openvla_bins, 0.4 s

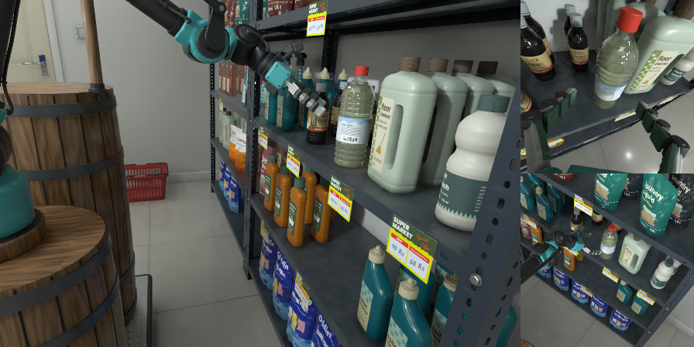R 158 -166 828, 79 61 6, -19 34 -92, 107. Camera 1130, 4 -94 -34

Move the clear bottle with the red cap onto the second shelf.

168 142 123 127 128 140 235
